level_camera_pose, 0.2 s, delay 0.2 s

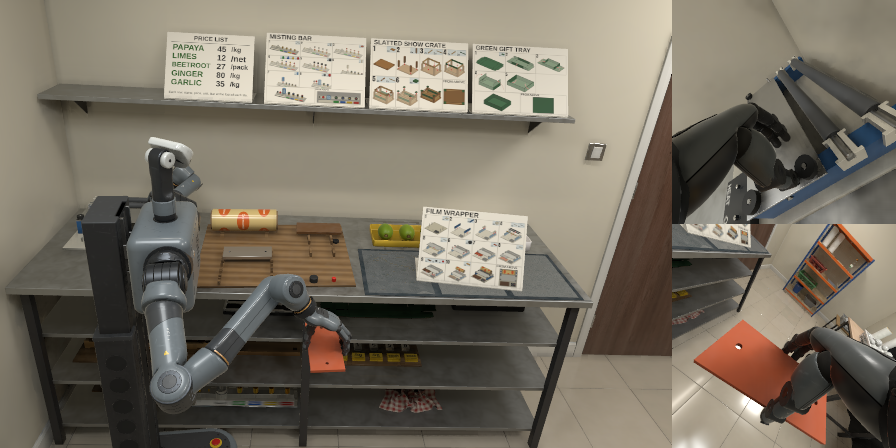R 21 930 1172, -1 100 0, 99 1 14, 84, tips 17 -4 124, 28 97 125, 6 97 124, -17 97 121. L -739 1030 2210, -7 100 -1, 100 7 5, 46, tips 14 -12 124, 26 -74 125, 6 -75 125, -13 -40 67. Base. Camera 1131, 2 43 90, 100 -6 0
R505733543499600500599501514084t500500500i500500500m500500500r500500500 L315757802493600499600507505046t500500500i500500500m500500500r500500500 B500500500

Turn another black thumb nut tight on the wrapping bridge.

R505732543499600500599501514070t501533501i505481502m496490500r494494501 L311758809493600499600507505037t503491500 B500500501
